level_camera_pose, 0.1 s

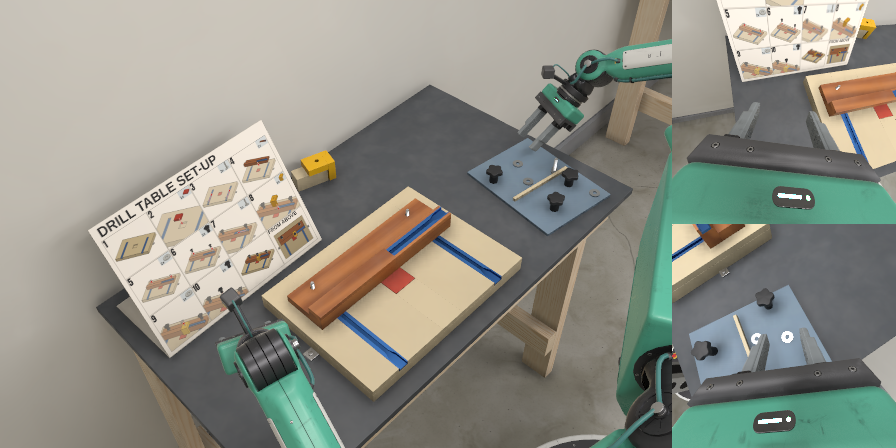R 375 1111 1317, -64 74 -21, -30 0 95, 46. L -219 994 707, -30 67 68, 92 2 38, 70. Base. Camera 2013, -5 72 69, 100 7 0
R594778579436574479470500595046 L445748427470567568592502538070 B500500500

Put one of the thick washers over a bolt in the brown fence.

R594778580436574480470500595046 L445749427
